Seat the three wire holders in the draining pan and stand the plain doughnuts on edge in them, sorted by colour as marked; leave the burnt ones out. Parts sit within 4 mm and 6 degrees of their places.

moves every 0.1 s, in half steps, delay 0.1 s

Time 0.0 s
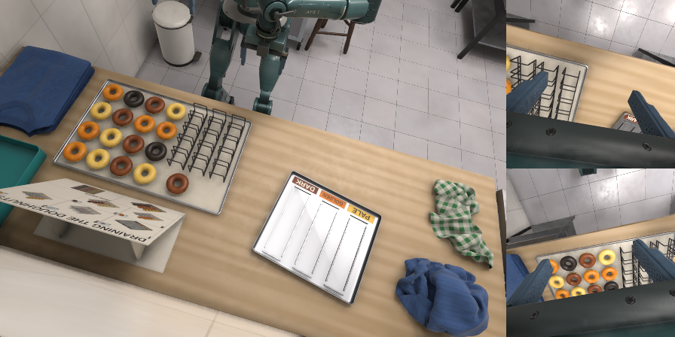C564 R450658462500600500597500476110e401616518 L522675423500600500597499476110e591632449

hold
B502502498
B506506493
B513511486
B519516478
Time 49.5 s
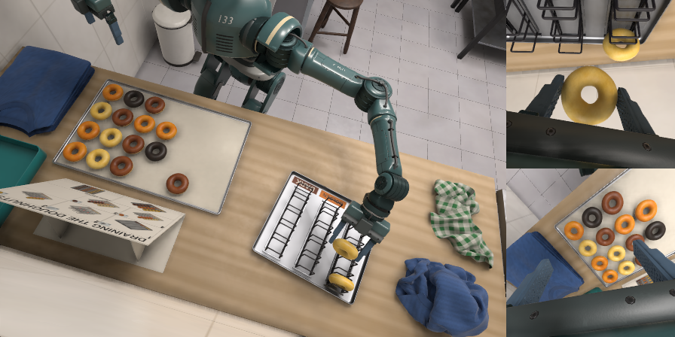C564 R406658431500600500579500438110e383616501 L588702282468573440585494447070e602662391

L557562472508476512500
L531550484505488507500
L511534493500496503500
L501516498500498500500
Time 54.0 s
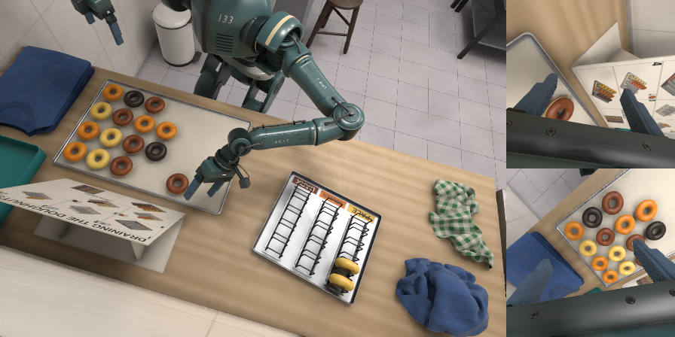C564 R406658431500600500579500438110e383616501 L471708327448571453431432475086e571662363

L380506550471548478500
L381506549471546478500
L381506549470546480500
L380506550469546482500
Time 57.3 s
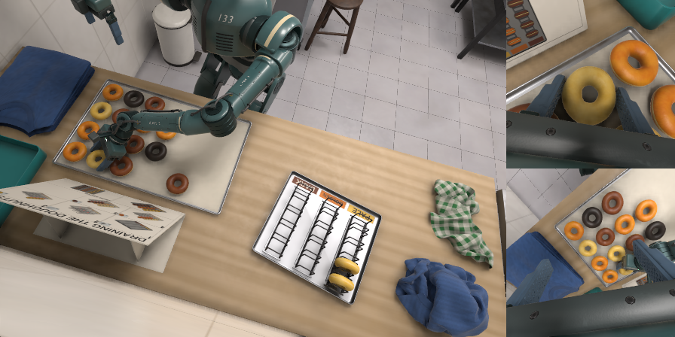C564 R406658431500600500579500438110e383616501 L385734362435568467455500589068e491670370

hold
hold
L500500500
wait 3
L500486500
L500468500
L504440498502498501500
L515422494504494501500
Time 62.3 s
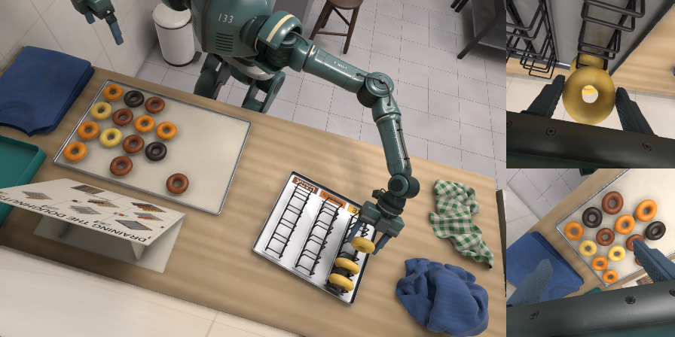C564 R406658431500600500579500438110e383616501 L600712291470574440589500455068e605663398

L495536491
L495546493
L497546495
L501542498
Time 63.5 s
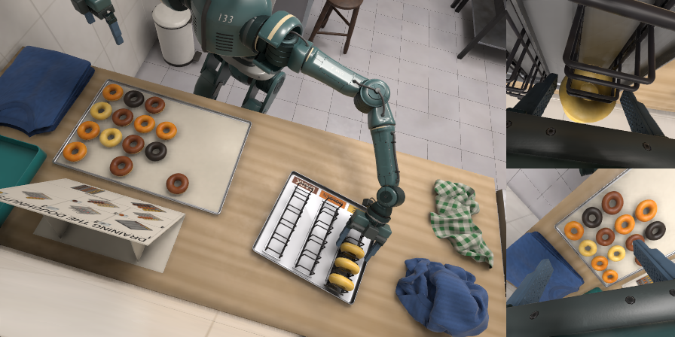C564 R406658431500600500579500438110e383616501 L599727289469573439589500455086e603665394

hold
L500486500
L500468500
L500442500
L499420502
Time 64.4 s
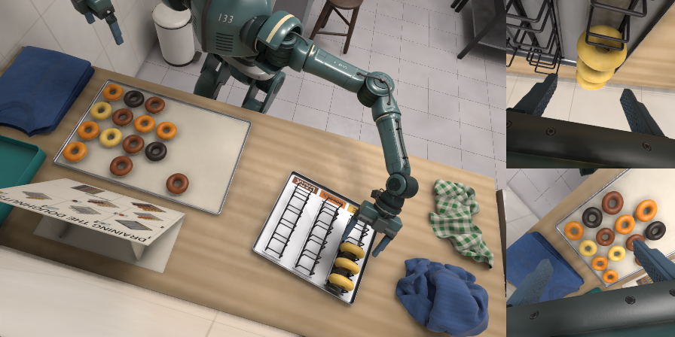C564 R406658431500600500579500438110e383616501 L594706292469574440586495449086e607662401

L390484551482546472500e516500540
L384496554480548471500e511498530
L383504553480548471500e508498522
L381506555479548472500
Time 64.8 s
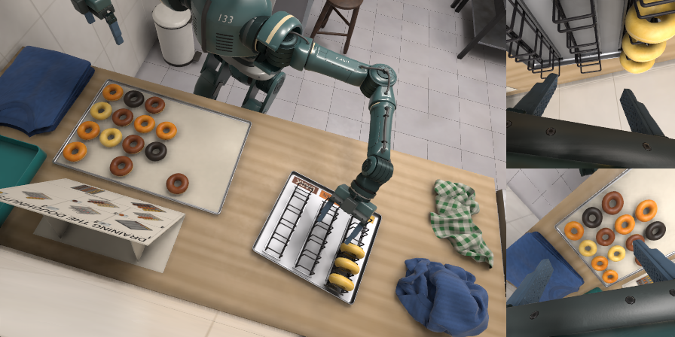C564 R406658431500600500579500438110e383616501 L570703302464573442560470426086e609662408

L380508556481548473500
L381508555479550472500
L380508553479550472500
L381506555478548474500e489502467
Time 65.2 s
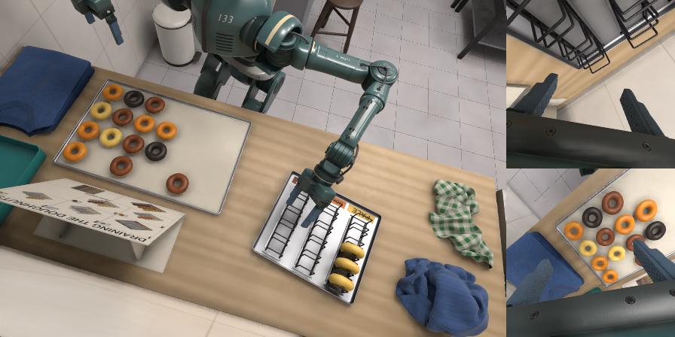C564 R406658431500600500579500438110e383616501 L544704314459572444520448417086e609660406

L381506555478548474500e484504460
L381506555475548474500e477502450
L381508555475548474500
L383506553476548475500
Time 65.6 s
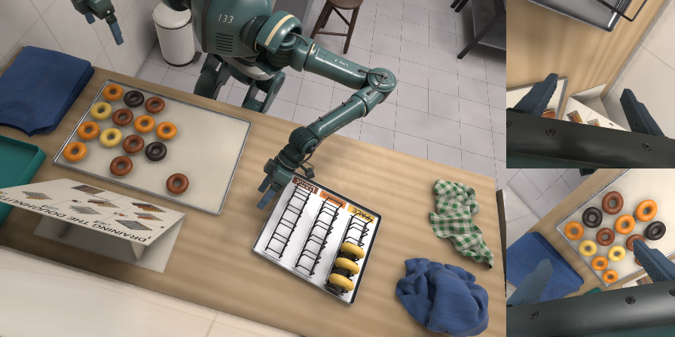C564 R406658431500600500579500438110e383616501 L517706326454571447479433429086e604661395

L381506555475548477500
L381508555474546475500
L383506553474546475500
L381506555472548477500e407508415
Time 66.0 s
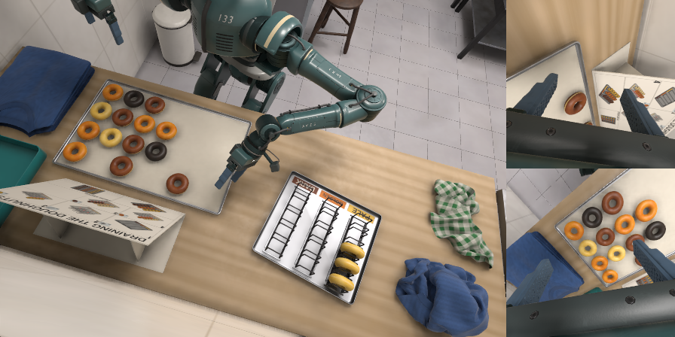C564 R406658431500600500579500438110e383616501 L491707338449571451444430457086e590663377

L384506554472546477500e396504421
L381506555470546477500e384502427
L381506555471546478500e377502439
L380506556471548478500
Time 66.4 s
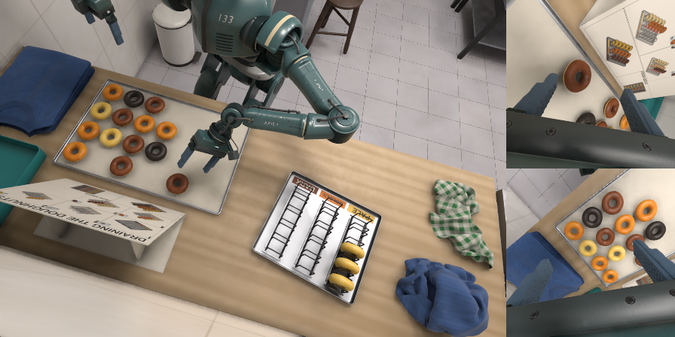C564 R406658431500600500579500438110e383616501 L464708350445570455422437496086e565663360

L382506557470548480500
L380506556470546480500
L380506556470546480500
L382506557469546482500
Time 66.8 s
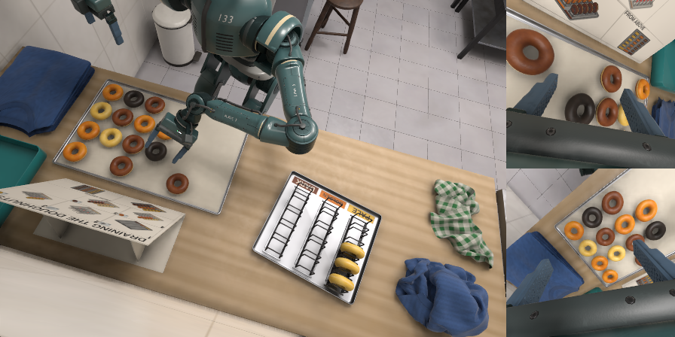C564 R406658431500600500579500438110e383616501 L437710362441570459420454538086e535662355

L382506557467546483500
L382508557467548483500e379476526
L383514556467546483500
L388518553469544484500
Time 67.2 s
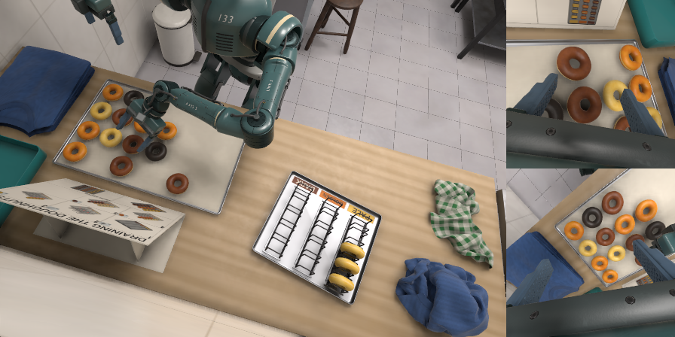C564 R406658431500600500579500438110e383615501 L411712374437569463435480573086e507658361

L407530545475538487500
L432536532481526492500
L462536518490514497500
L488532505
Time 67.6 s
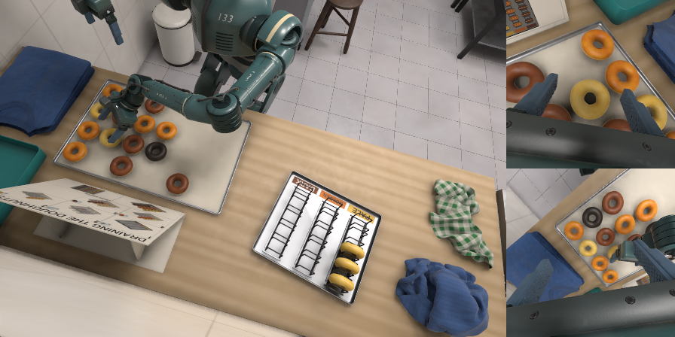C564 R406658431500600500579500438110e383616501 L392718383435568466454500589086e492660369

L500520500
hold
L501500498500500500500
hold
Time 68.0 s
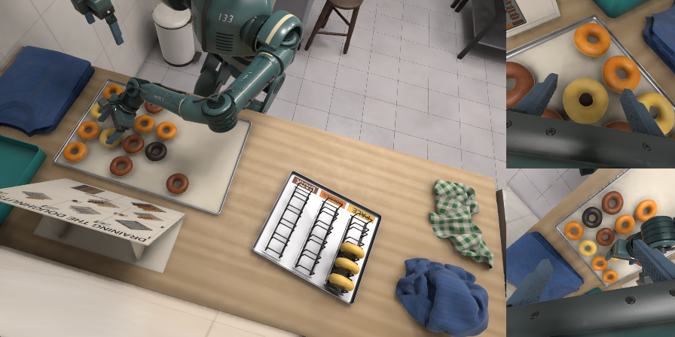C564 R406658431500600500579500438110e383616501 L392721384435568467455500589086e492662369

L501502498
L497512500
L497524500
L497538500
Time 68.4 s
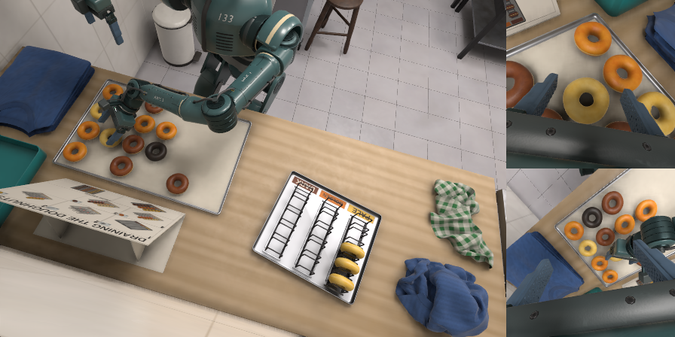C564 R406658431500600500579500438110e383616501 L392724384435568467455500589086e491664369

L497546500
L499542502
L500530500500500500484
L500516500
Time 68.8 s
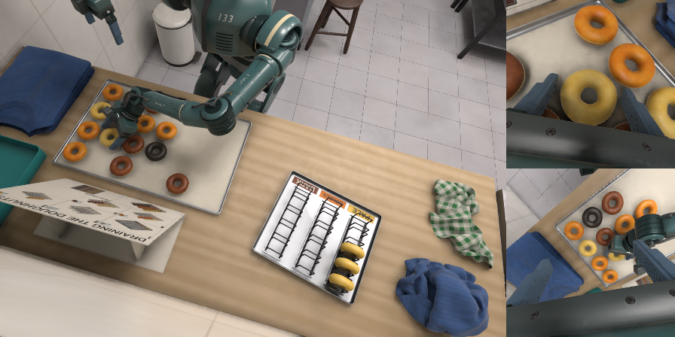C564 R406658431500600500579500438110e383616501 L391733384435568467455500589082e490669370

L500506500
hold
L500502500500500500493
hold
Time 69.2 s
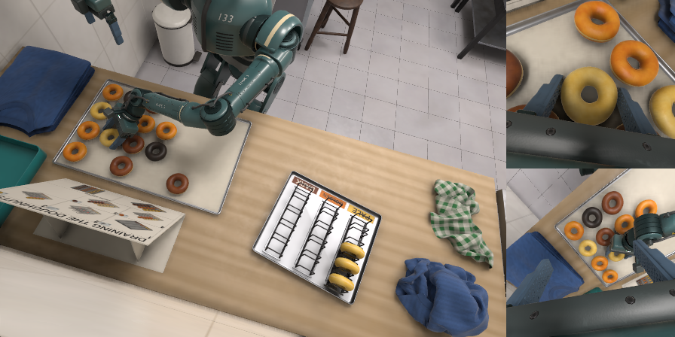C564 R406658431500600500579500438110e383616501 L391733384435568467455500589072e490669371

hold
hold
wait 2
L500502500501500498496
L500502500501500498509
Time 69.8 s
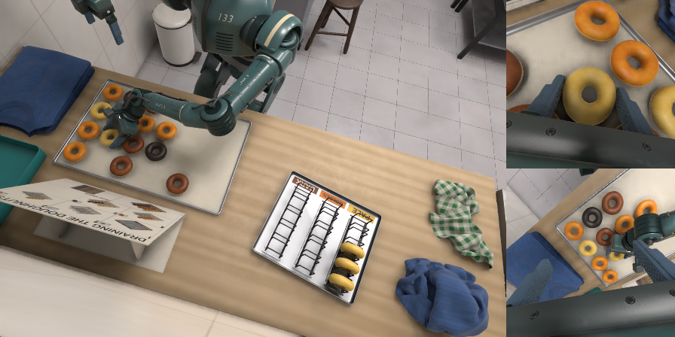C564 R406658431500600500579500438110e383616501 L391733384435568467455500589069e490669371

hold
hold
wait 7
L500488500
L500470500
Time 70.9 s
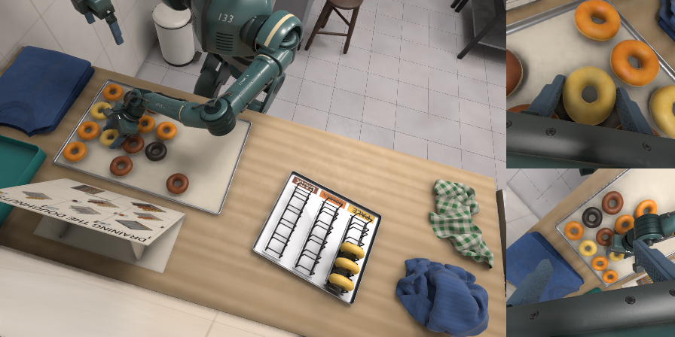C564 R406658431500600500579500438110e383616501 L391733384435569467455500589069e490669370

L504444498
L512426495503496503500
L538424480510486506500
L568432463521474510500
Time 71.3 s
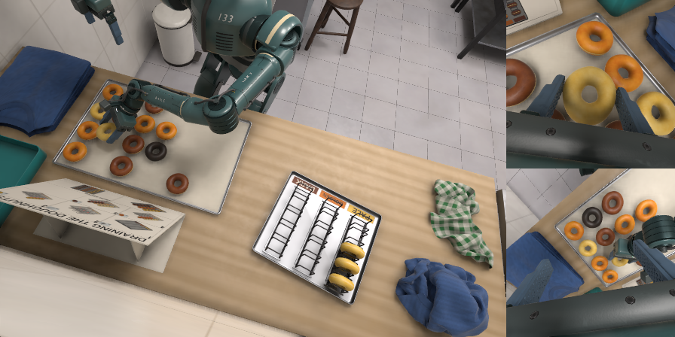C564 R405658431500600500579500438110e383616501 L395718382435568466451496587069e495661366

L592450452527464512500
L606468445530458514500e604494457
L613482443531456516500
L614490442533456517500
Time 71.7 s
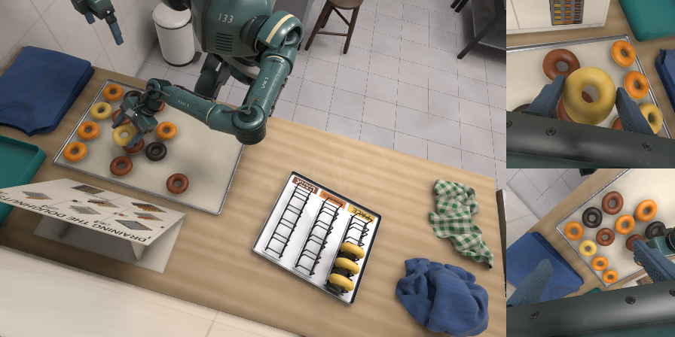C564 R406658431500600500579500438110e383616501 L421710369438569462428469561069e518659357

L614496442531454518500
L616496443530454517500
L617496444530454517500
L617496444530454520500
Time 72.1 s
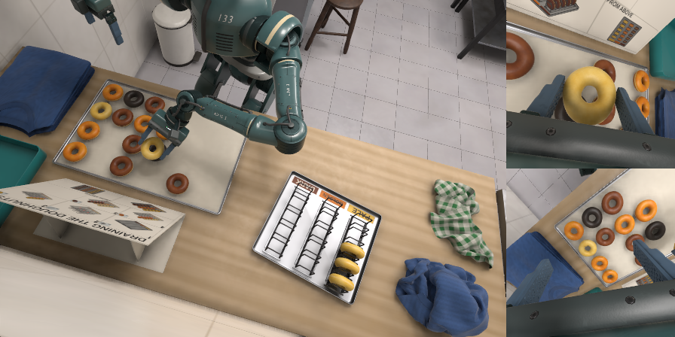C564 R406658431500600500579500438110e383616501 L443708358442570458419450529069e546663356

L616498446530454520500
L616496448530456520500e626496543
L616496448529456522500e621488555
L616496448526456522500
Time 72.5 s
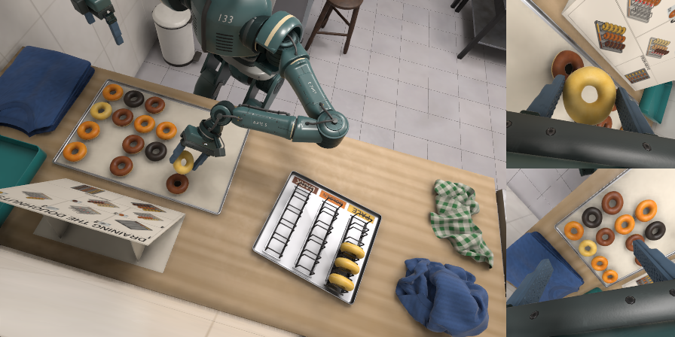C564 R406658431500600500579500438110e383616501 L469707347445570454426434489069e574663365

L616496451527456520500
L616496451529454522500
L616494451526454522500
L617494454525456523500
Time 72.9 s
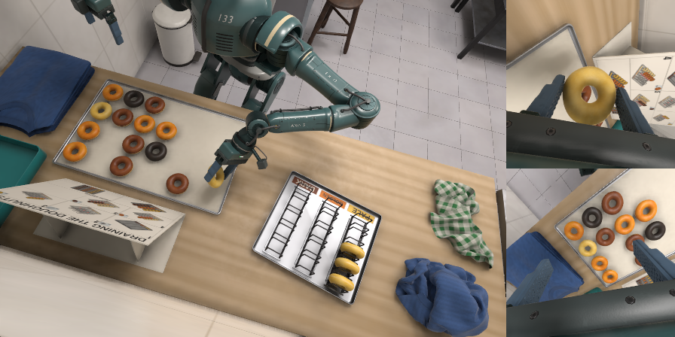C564 R406658431500600500579500438110e383616501 L495706336450571451448430452069e596661383

L617494457525456523500
L617494457525454523500
L617494457524454525500e541502573
L618494458524454525500
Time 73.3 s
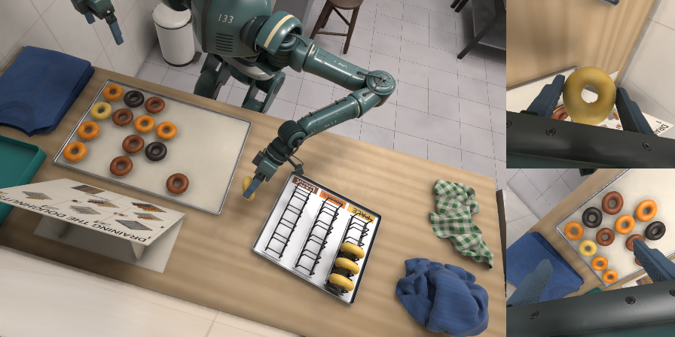C564 R406658431500600500579500438110e383616501 L522705327454571447483434426069e607660401

L619496461524456525500
L620496462524456525500
L620494462521454525500e514506543
L618494465521454525500e510512535
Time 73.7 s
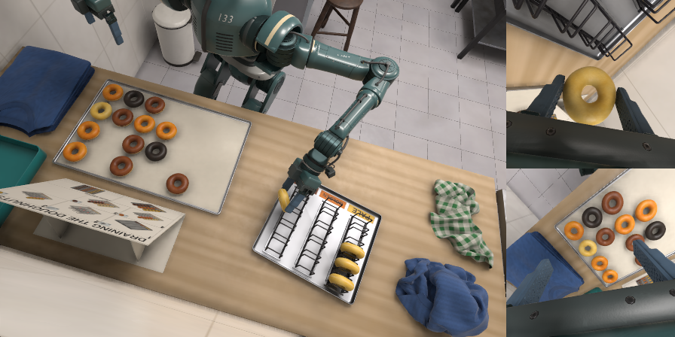C564 R406658431500600500579500438110e383616501 L548704318458572444522449417069e611660413

L619494467522454526500
L620494465521454528500
L618494465519454527500
L619496467519454527500
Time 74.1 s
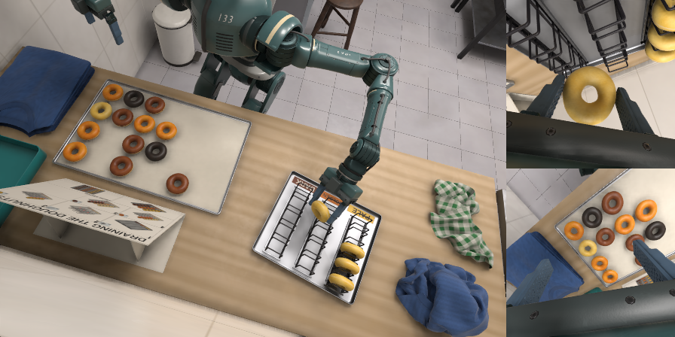C564 R406658431500600500579500438110e383616501 L575703311463573442560471425069e612662416

L618502465517454527500
L615510466515456526500
L597524471515462523500
L576534478511470517500
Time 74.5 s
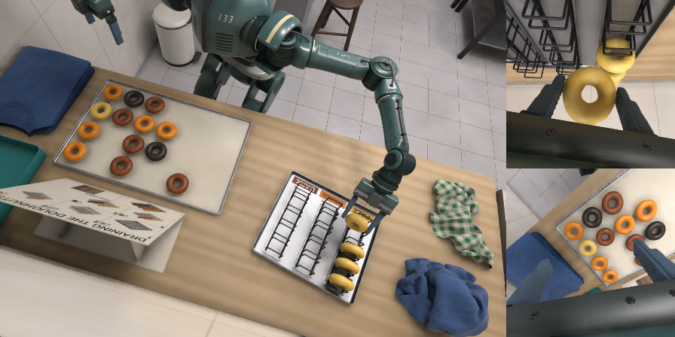C564 R406658431500600500579500438110e383616501 L600705304467573440585494447069e611663412

L546534486505482509500
L521528494502492504500
L504516498
hold
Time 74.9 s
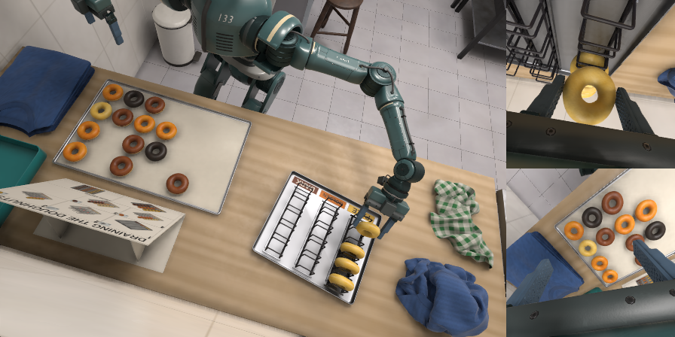C564 R406658431500600500579500438110e383616501 L606711303469573439589500454069e610664410

L500500500
hold
L500502500
L497508497
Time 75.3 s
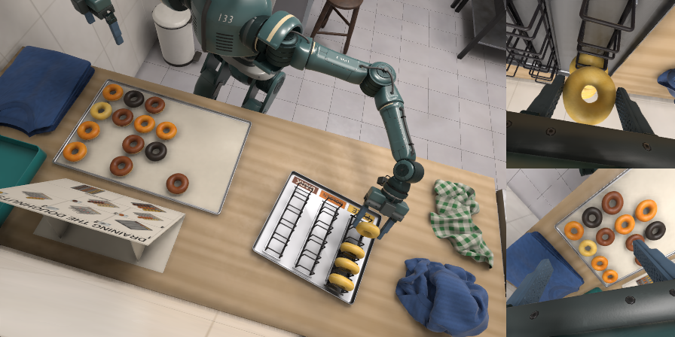C564 R406658431500600500579500438110e383616501 L606711303469573439589500454069e610664410

L495518493
L495534493
L495546493
L497546495500498500500
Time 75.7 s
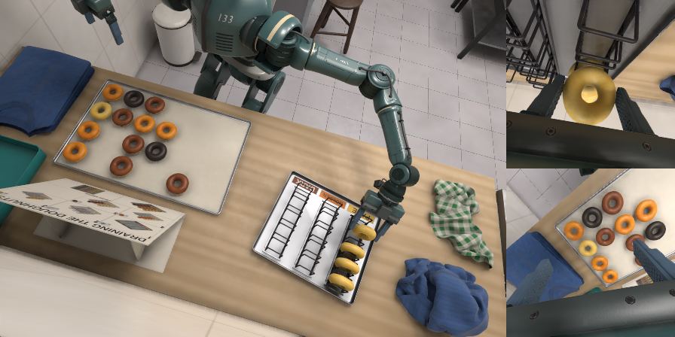C564 R406658431500600500579500438110e383616501 L605718301469573439589500454069e609666408

L500542497
L502534501
L502524501500500500517
L500514500
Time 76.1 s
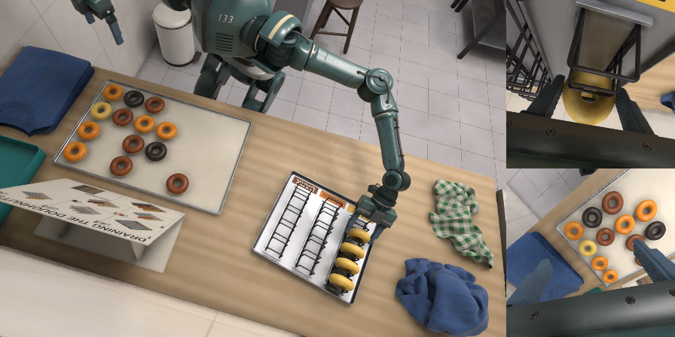C564 R406658431500600500579500438110e383616501 L605726301469573439589500455071e609667406

hold
hold
hold
hold
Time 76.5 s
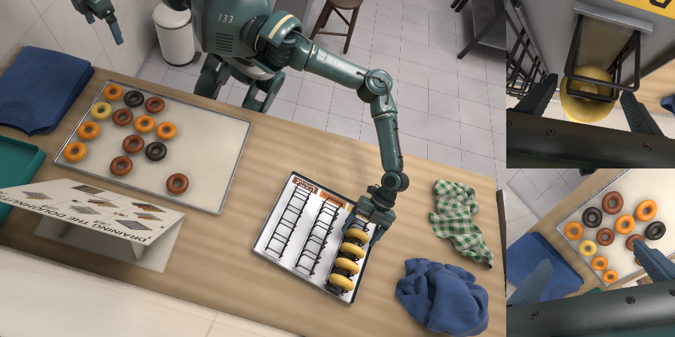C564 R406658431500600500579500438110e383616501 L605727301469573439589500455086e609667406

L500486500
L500468500
L499444502
L499422502501502498500e504488514
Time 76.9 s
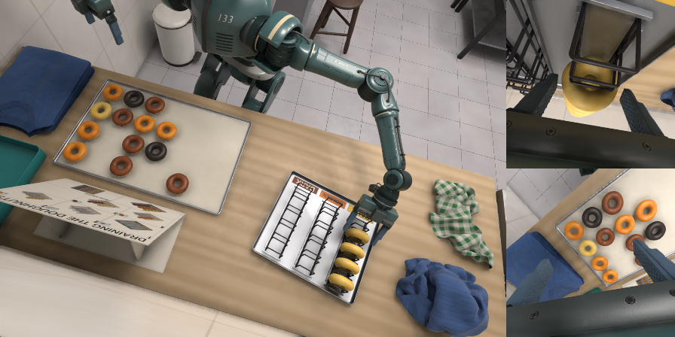C564 R406658431500600500579500438110e383616501 L605720301469573439589500455086e609666407

L489420504500504497500
L472432508497510495500
L438450518490522487500
L408468530485532480500
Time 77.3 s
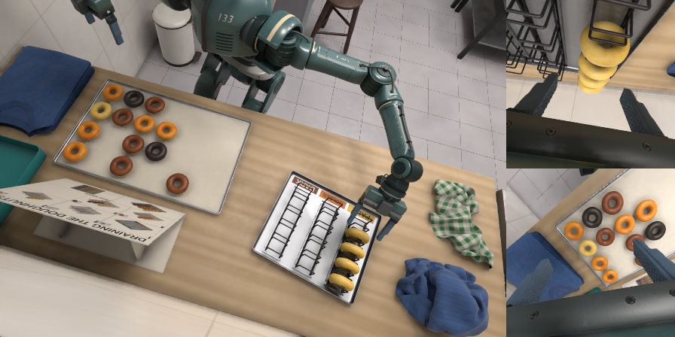C564 R406658431500600500579500438110e383616501 L598705303468573440585493447086e611663411

L387482536482540477500
L378494536481542476500
L377502538481542476500
L376504539481542476500
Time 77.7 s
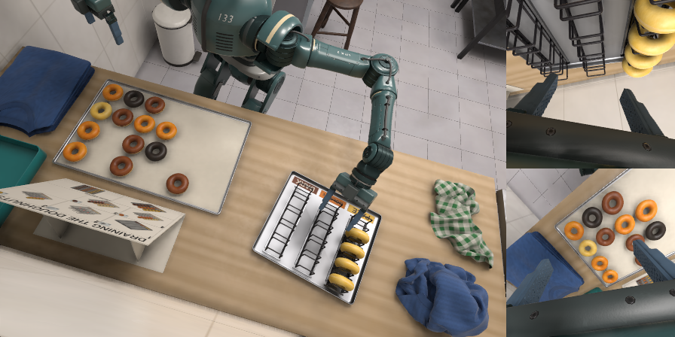C564 R406658431500600500579500438110e383616501 L571703311463571440561470427086e612661416

L376506539479542475500e499498492
L376506539479544475500e495500481
L377506541478544476500e495498475
L379506542478542476500e490496463
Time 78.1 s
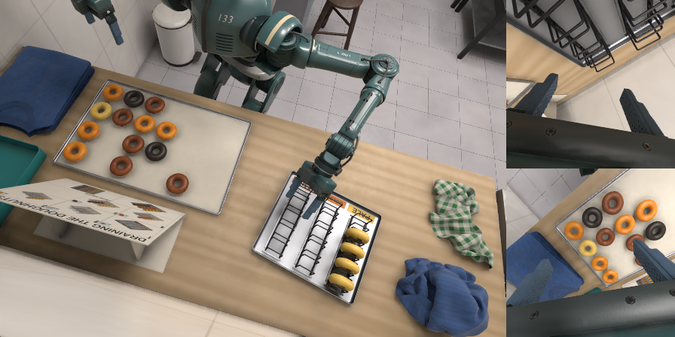C564 R406658431500600500579500438110e383616501 L544704319457569442527449419086e611660413

L378506546478542476500e486496454
L378506546476542475500e481502442
L381506546476540475500
L379506548477540478500
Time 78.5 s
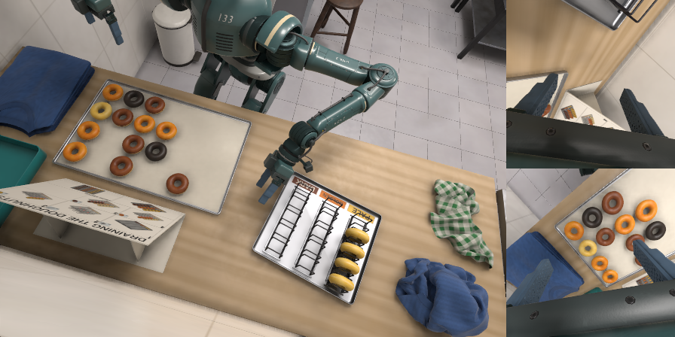C564 R406658431500600500579500438110e383616501 L517705329453568444491433426086e606660400

L380506550475542477500
L382506550475542477500
L381506552475540477500
L381506555475540477500
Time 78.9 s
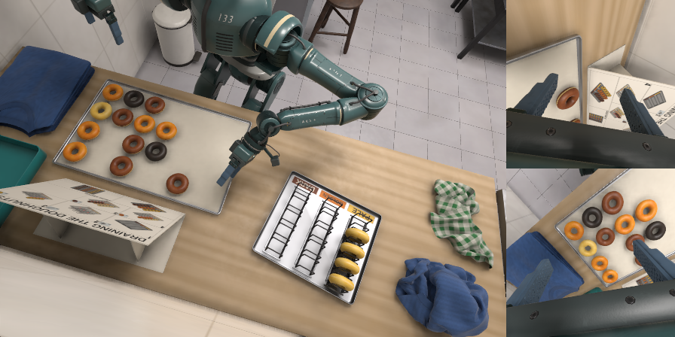C564 R406658431500600500579500438110e383616501 L490706341447567447457426448086e593662380

L383506556474540478500
L384504557474540478500e388508419
L386504558474540478500e376504430
L386504561472540477500e367498441
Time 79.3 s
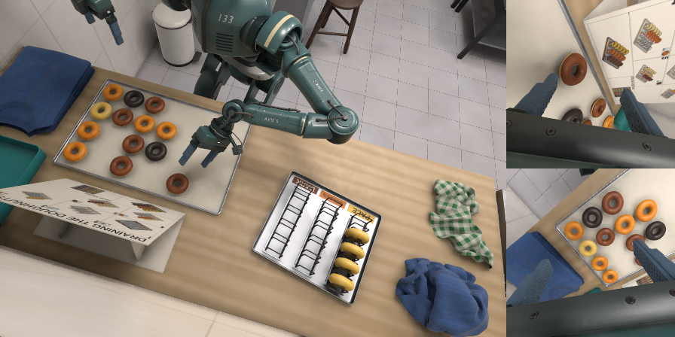C564 R406658431500600500579500438110e383616501 L464707353443566451433428481086e568664362

L387506567474542478500
L388506568473542480500
L390506569473540480500
L390504572473540480500
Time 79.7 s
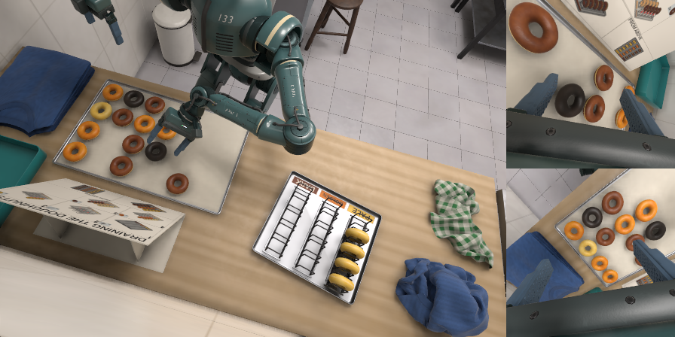C564 R406658431500600500579500438110e383616501 L439709368440566455422440517086e537664355

L392504576473540480500e361480514
L393506578473540480500e369476526
L393506578473542480500e377476538
Re502498501 L392506579471542481500e382478550
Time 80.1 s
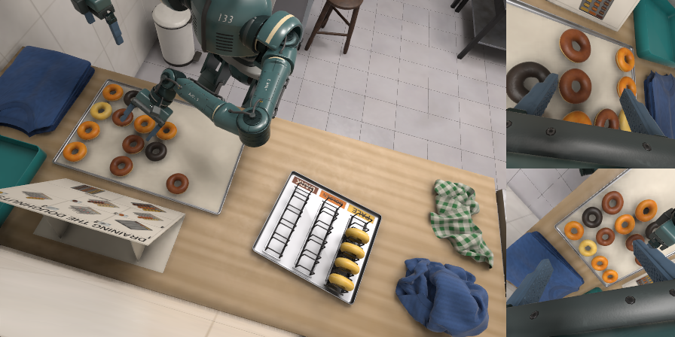C564 R406658431500600500579500438110e383617501 L415710384437567460424461553086e507659361

L393506578473540483500
L393506578473540483500
L396516575473542483500
L400520573473540485500
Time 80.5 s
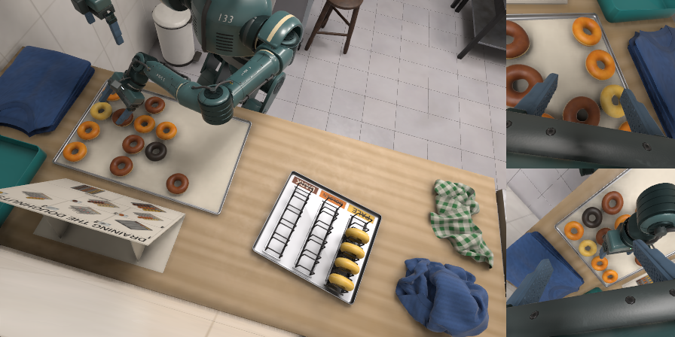C564 R406658431500600500579500438110e383616501 L391712401436568465441485580086e484656375

L417528561478532489500
L439536545485524493500
L468536523493514496500
L491530505
